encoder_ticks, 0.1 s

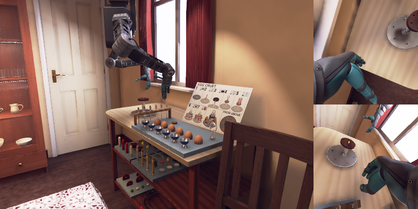R joints 5 63 -45 112 84 -48 -66, 315 -221 166, -1 0 -100, 2 100 0, 25, tips 15 27 124, 24 67 126, 6 67 125, -10 40 66. L joints -39 19 -7 138 9 -104 12, 141 245 203, -70 11 -71, -71 5 70, 96, tips 15 12 123, 21 -106 124, 4 -106 125, -13 -107 122. Torso joints 634. Base. Camera 197 -1714 436, 4 98 -21, 100 -4 -1
2110,2769,1536,3323,3008,1499,1295,25,15,27,124,24,67,126,6,67,125,-10,40,66,1604,2260,1967,3617,2152,864,2187,96,15,12,123,21,-106,124,4,-106,125,-13,-107,122,634,0,0,2048

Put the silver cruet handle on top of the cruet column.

2110,2770,1537,3323,3010,1499,1293,26,15,26,124,24,67,126,6,68,125,-10,40,66,1605,2259,1965,3617,2152,863,2187,96,15,12,123,21,-106,124,4,-106,125,-13,-107,122,634,23,-37,2017
